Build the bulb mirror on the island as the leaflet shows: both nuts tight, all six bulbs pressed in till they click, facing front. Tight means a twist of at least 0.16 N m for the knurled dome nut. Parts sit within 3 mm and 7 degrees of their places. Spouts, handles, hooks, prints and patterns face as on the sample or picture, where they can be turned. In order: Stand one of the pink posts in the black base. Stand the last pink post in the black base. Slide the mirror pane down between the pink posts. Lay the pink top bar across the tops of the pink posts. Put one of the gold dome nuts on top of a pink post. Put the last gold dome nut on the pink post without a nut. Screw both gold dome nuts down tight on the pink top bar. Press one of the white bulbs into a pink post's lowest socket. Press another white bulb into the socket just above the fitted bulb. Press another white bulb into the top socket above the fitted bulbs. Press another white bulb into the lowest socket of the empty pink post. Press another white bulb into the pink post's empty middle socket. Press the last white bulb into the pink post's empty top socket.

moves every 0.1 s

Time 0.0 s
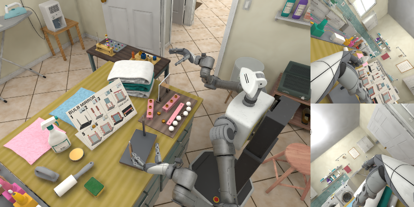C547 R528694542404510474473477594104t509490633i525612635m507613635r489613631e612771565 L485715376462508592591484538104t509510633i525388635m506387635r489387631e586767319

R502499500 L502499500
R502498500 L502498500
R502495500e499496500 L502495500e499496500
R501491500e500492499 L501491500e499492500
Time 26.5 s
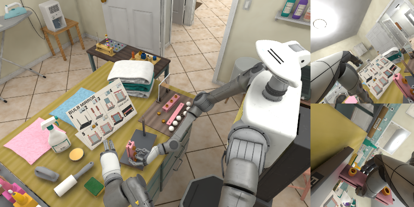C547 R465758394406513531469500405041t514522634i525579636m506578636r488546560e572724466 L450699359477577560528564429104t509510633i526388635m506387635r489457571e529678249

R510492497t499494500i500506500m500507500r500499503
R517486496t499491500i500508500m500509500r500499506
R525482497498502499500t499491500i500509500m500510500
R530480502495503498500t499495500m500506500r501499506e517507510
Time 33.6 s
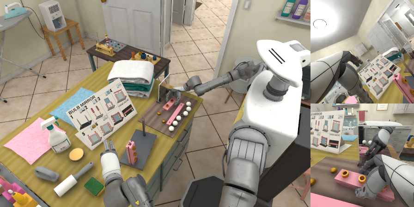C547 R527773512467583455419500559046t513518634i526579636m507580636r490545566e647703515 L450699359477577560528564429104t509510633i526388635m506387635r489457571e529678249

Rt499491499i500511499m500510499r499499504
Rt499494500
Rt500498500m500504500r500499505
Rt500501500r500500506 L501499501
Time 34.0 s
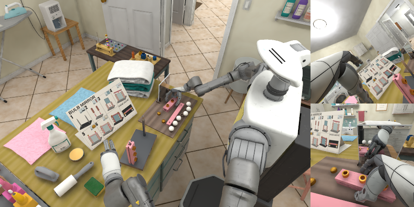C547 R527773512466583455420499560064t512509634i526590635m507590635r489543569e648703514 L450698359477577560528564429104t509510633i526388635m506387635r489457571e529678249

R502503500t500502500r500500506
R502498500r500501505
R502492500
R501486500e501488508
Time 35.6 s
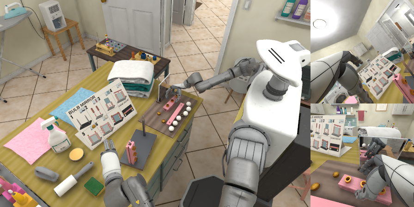C547 R526766511468585458420500560055t513515634i526586635m507586636r489543572e649698517 L450698360477577560528564428104t509510633i526388635m506387635r489457571e529678249

R499522496507500495500t501504500i500495500m500495500
R499520495507500495500t501504500i500495500m500495500
R500516496506500496500i500495500m500495500
R501509498t501504500i500495500m500495500
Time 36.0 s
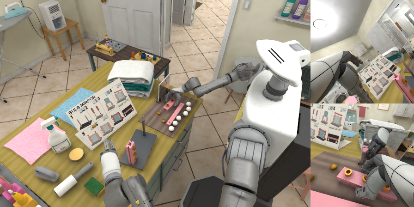C547 R526774510474590466420500561045t513519634i526580635m507580636r489543572e646705514 L450698360477577560528564428104t509510633i526388635m506387635r489457571e529678249

R501503499501500499500i500495500m500495500
Rt501504500i500495500m500495500
Rt500500501i500499500m500499499
Rt501517497i499493498m500493497r500500498
Rt503534490i498485496m499485494r500500497
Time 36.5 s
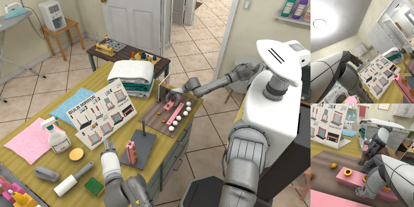C547 R526774510475591466420500561039t514521634i526576635m507577635r489544571e645705514 L450698360477577560528564428104t509510633i526388635m506387635r489457571e529678249

R501498500t505544483i498479494m499479492r500500497
R501489499t504542484r500500497
R500479498501500501500t505542483i497477493m499477491r500500497
R497468495504497501500t504542483i497477493r500500497
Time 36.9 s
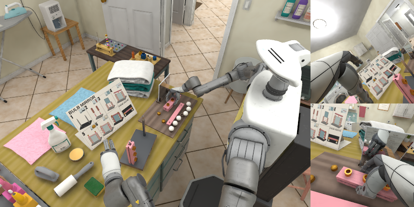C547 R526770510474591467421499561036t514524634i526576635m507577635r489544567e646704515 L450698360477577560528564428104t509510633i526388635m506387635r489457571e529678249

R495462489507494502500t504542483r500501497e497482512
R491462484510491503500t504542483r500501497
R488467479513489504500t504542483r500501497
R487472477514488504500t504542483r500501497
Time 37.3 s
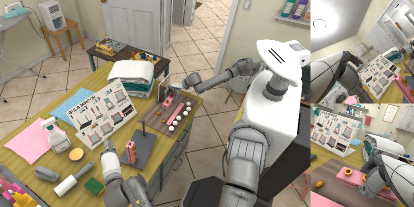C547 R522756504474594477414488550036t514524634i526576635m507577635r489545563e644699518 L450698360477577560528564429104t509510633i526388635m506387635r489457571e529678249

R486475476514487504500t504542483
R487477476514487504500t504542483r500501498
R487476477515487505500t504542483r500501499
R488477476515487505500t504542483
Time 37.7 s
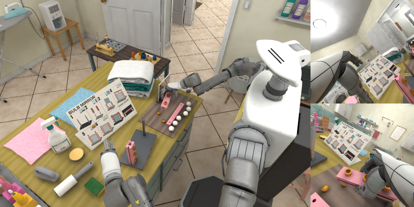C547 R516746495471595493408474529036t514524634i526576635m507577635r489546560e639699519 L450698360477577560528564428104t509510633i526388635m506387635r489457571e529678249

R488477477514488504500t504542483
R488477477514488504500t504542483
R487477477514487504500t504542483e479494505
R487478477514487504500t504542483e478493505
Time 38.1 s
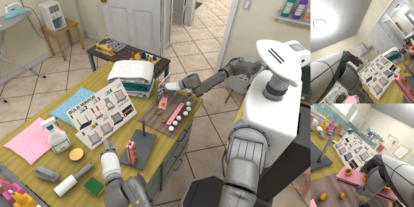C547 R510736485465593507407464505036t514524634i526576635m507577635r489546560e631698520 L450698359477577560528564428104t509510633i526388635m506387635r489457571e529678249

R488477477515487505500t504542483e478493504
R489477477515488505500t504542483e477493504
R488477477514488504500t504542483e476492504
R488478478514487504500t504542483e476491503
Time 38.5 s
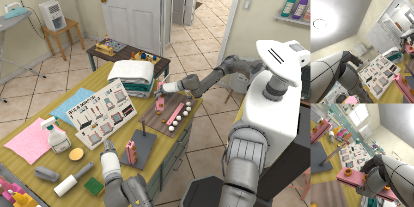C547 R504727476456588520411460480036t514524634i526576635m507577635r489546560e621695522 L450698359477577560528564428104t509510633i526388635m506387635r489457571e529678249

R488479478514487504500t504542483m499477492e476490503
R489480477514487504500t504542483e475490502
R489479477514487504500t504542483m498477491e474488502
R489480478515487505500t504542483e474487501
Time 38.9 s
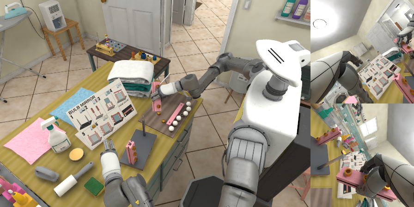C547 R498718467447579529419462455036t514524634i526576635m508577636r489546560e611691523 L450699359477577560528564429104t509510633i526388635m506387635r489457571e529678249

R488481479515488505500t504542483
R488481479514488504500t504542483
R489482479514487504500t504542483
R489483478514487504500t504542483
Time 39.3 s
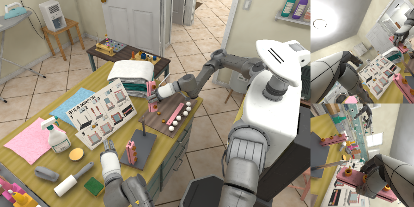C547 R492710458436568535432469434036t514524634i526576635m507577636r489546560e600685523 L450699359477577560528564429104t509510633i526388635m506387635r489457571e529678249

R489485478514487504500t504542483
R489486479514488504500t504542483
R489486480514488504500t504542483
R489487479515487504500t504542483e475478497
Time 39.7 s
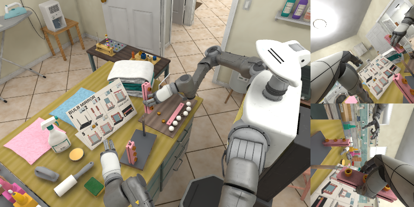C547 R487704448426557535447481418036t514524634i526576635m507577636r489546560e590678521 L450699359477577560528564429104t509510633i526388635m506387635r489457571e529678249

R489489480515487504500t504542483e476479496
R490492481513488504500t504542483e478482495
R491495483511490504500t503542483e481485495
R494500488508493503500t503542483e487493495
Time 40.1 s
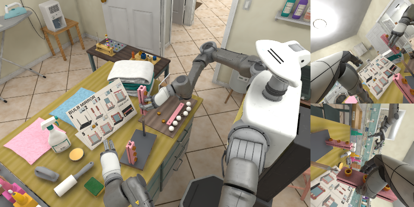C547 R481700440416545532462496407036t514524634i526576635m507577636r489546560e580671519 L450699359477577560528564429104t509510633i526388635m506387635r489457571e529678249

R498505494505495501500t503542483e494501496
R501505498t503542483e498503498
Rt503542483
Rt503542483
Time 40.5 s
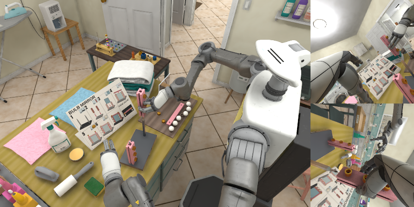C547 R480702438415543530467500406036t514524634i526576635m507577636r489546560e579671518 L450698359477577560528564429104t509510633i526388635m506387635r489457571e529678249

Rt503542483
Rt503542483
Rt503542483
R502498501t503542483
Rt503542483
Rt503542483
R502499501t503542483
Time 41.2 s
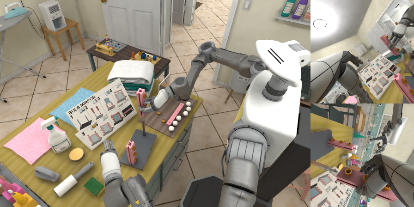C547 R480702438415543530467500406036t514524634i526576635m507577636r489546560e579671518 L450699359477577560528564429104t509510633i526388635m506387635r489457571e529678249

Rt503542483
Rt503542483
R502502500500500501500t503542483
R503507500500499503500t503542483
R503513500t502542483
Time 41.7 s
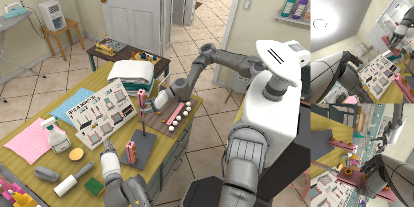C547 R480704438414541530467499406036t514524634i526576635m507577636r489546560e580673518 L450699359477577560528564429104t509510633i526388635m506387635r489457571e529678249

R502516500t502542483
R502517500t502542483
R502517500t502542483
R502521500t502542483
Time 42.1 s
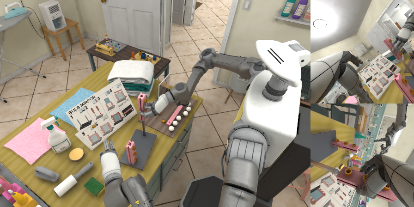C547 R480712438413540529467499405036t514524634i526576635m507577636r489546560e582681517 L450699359477577560528564429104t509510633i526388635m506387635r489457571e529678249

R502528500t502542483
R502536500t502542483e509530490
R502541501t502542483e511534488
R502544501t502542483e513536486
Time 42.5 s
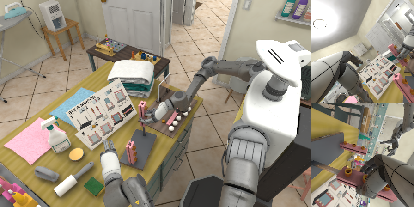C547 R480728438413541530467499406036t514524634i526576635m507577636r489546560e586693513 L450699359477577560528564429104t509510633i526388635m506387635r489457571e529678249

R502545500t502542483e515537483
R502544500t502542483e515536481
R502544500t502542483e516535480
R502539500t502542483e514531480
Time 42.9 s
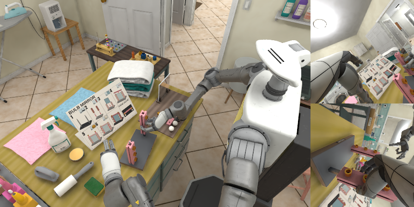C547 R480747438413541530467499406036t514524634i526576635m507577636r489546560e593708506 L450698359477577560528564429104t509510633i526388635m506387635r489457571e529678249

R502530501t502542483e512525483
R502521501t502542483e509518487
R502514500t502542483e505512490
R502507500t501542483e502506494
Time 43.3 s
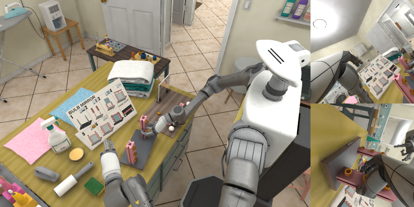C547 R480756438413541529467499405036t514524634i526576635m506577636r489546560e598717500 L450698359477577560528564429104t509510633i526388635m506387635r489457571e529678249

R502502500t501542483e500503498
Rt501542483e499500499
Rt501542483
Rt501542483
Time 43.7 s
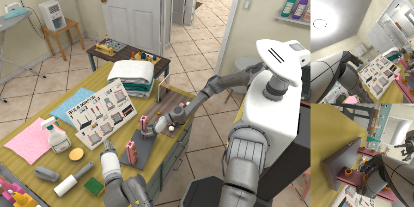C547 R481756438413540529467499405036t514524634i526576635m506576636r489546560e598717499 L450698359477577560528564429104t509510633i526388635m506387635r489457571e529678249

Rt500523494i499488497m500488496
Rt500501500i500500501m500499500
Rt500499500i500501500m500501500
R502498500500500501500
Rt500501500i500501500m500501500
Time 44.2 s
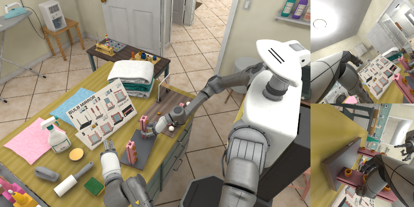C547 R481756438413540529467499405041t514521634i526578635m507578636r489546560e598718499 L450699359477577560528564429104t509510633i526388635m506387635r489457571e529678249

R503498500t500500499i500501500
R507495498t499496500i500505500m500504500
R513490496t499492499i500508499m500508499r500498505e499491510
R520484496499501499500t499491500i500509500m500508499r500499506
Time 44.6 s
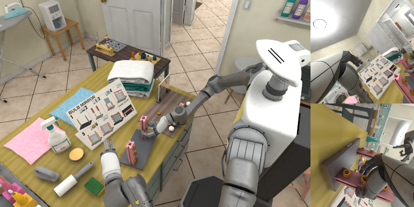C547 R483754437413540529467499405049t513517634i526583635m507583636r489546561e599716501 L450699359477577560528564429104t509510633i526388635m506387635r489457571e529678249

R526479498497502499500t499496500i500505500r500499507
R527478504493505498500i500501500r500499506
R524481514489509497500t500502500i500499500
R519485523487512496500r500499503
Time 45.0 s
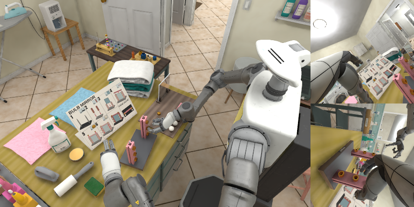C547 R493746439417546532460491409058t513514634i526588635m507588635r489544570e605712507 L450698359477577560528564429104t509510633i526388635m506387635r489457571e529678249

R514488527486513495500
R512490527486512495500
R512490527486512495500
R513490528486513496500e518494508
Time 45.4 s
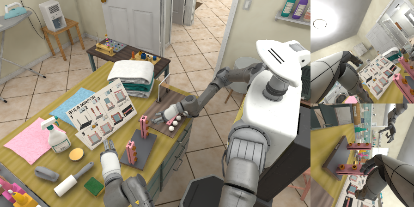C547 R499742450427559534444477421057t513514634i526587635m507588635r489543571e614711510 L450699359477577560528564429104t509510633i526388635m506387635r489457571e529678249

R512490529486513496500e517492508
R512490528486513495500
R511490528487512495500
R511490529487512495500
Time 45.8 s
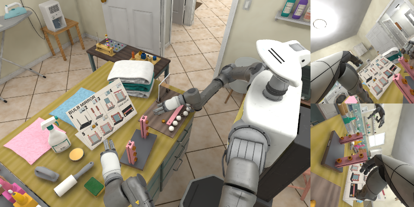C547 R504739463439572533428467439057t513514634i526587635m507588635r489543571e622707514 L450698359477577560528564429104t509510633i526388635m506387635r489457571e529678249

R510490530486513496500
R509490530486513496500
R509490530486513495500
R509491531486512495500
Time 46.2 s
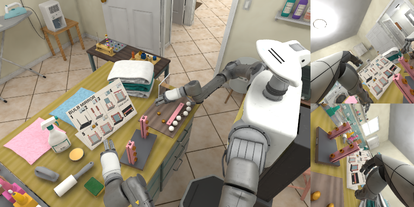C547 R508736475450582527416462461057t513514634i526587635m507588635r489543571e628702518 L450698359477577560528564429104t509510633i526388635m506387635r489457571e529678249

R508490532486512495500
R507490533487513495500e508480511
R506490533487513495500e506479511
R505491533486513495500e506480510
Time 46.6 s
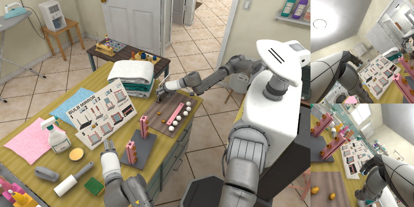C547 R510732488461590518408463484057t513514634i526587635m507588635r489543571e633694522 L450698359477577560528564429104t509510633i526388635m506387635r489457571e529678249

R504491533486512495500e506480509
R504490534486512496500e506478509
R504490535486513496500
R504491535486513495500
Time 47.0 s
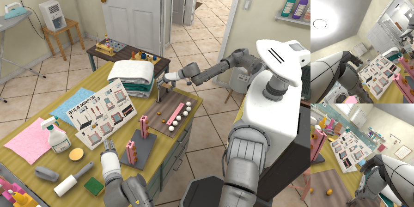C547 R512729502470595504405469509057t513514634i526587635m507588635r489543571e635685526 L450698360477577560528564429104t509510633i526388635m506387635r489457571e529678249

R503491535486512495500
R502491535486512495500
R502491536487512495500
R502491536487513495500
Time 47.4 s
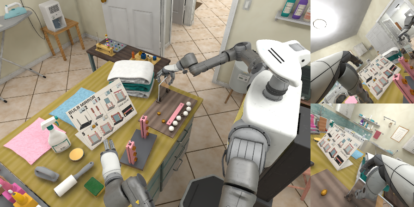C547 R513726517477597489407481531057t513514634i526587635m507588635r489543571e636675529 L450698360477577560528564429104t509510633i526388635m506387635r489457571e529678249

R503491535486513495500
R503495533487512495500
R503500531488511495500
R502506524491508497500
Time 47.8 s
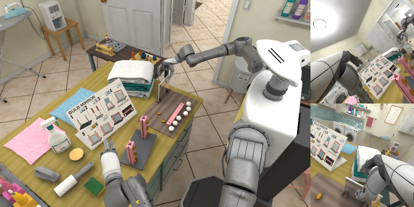C547 R513724530480594473413496549057t513514634i526587635m507588635r489543571e634668531 L450698360477577560528564428104t509510633i526388635m506387635r489457571e529678249

R502511514495505498500
R502510505
R501505501
hold
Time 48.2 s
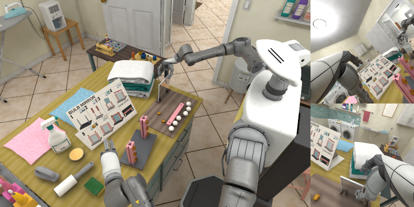C547 R513728534481593470415500553057t513514634i526587635m507588635r489543571e633669531 L450698360477577560528564428104t509510633i526388635m506387635r489457571e529678249

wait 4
R501499499
hold
hold
hold
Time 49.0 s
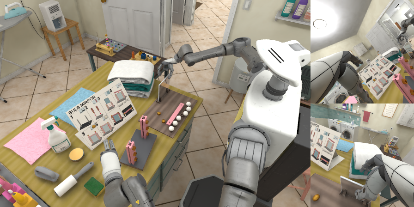C547 R513728534481593470415500553057t513514634i526587635m507588635r489543571e633670531 L450698360477577560528564428104t509510633i526388635m506387635r489457571e529678249

R501503499t501503500i500496500m500497500
R501506499t501505500i500495500m500495500
R502507500i500495500
R502506500t501504500i500495500m500495500
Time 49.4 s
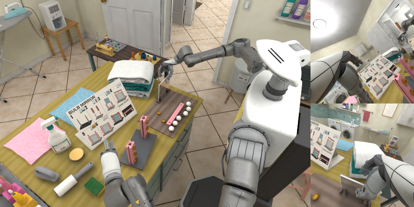C547 R513730534481593470415500553047t513519634i526582635m507583635r489543571e633671530 L450698360477577560528564428104t509510633i526388635m506387635r489457571e529678249

R501506499t501503500i500495500m500496500
R501507499t500503500i500495500m500496500
R501507499t500503500i500495500m500496500
R502507500t500503500i500495500m500496500
